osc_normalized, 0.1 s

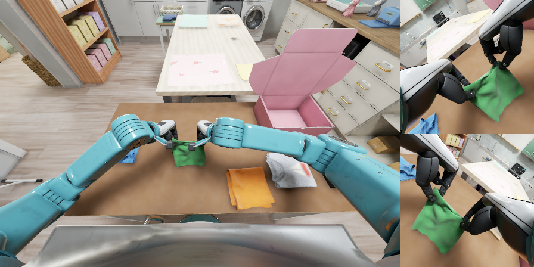R 419 1 912, -4 19 -98, 98 18 0, 0, tips 16 38 123, 16 54 124, 7 45 63. L 423 98 914, -4 -20 -98, -99 17 0, 0, tips 14 -32 124, 17 -47 124, 7 -45 63. Base. Head 0 54. Camera 137 0 1365, 58 0 -81, 0 -100 0

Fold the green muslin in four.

[0.060, -0.001, -0.029, -0.004, 0.015, 0.000, 0.99, 0.000, 0.000, 0.000, 0.000, 0.000, 0.000, 0.000, 0.000, 0.000, 0.062, 0.004, -0.032, 0.002, 0.016, -0.001, 1.00, 0.000, 0.000, 0.000, 0.000, 0.000, 0.000, 0.000, 0.000, 0.000, 0.000, 0.000, 0.000, 0.000, 0.000]
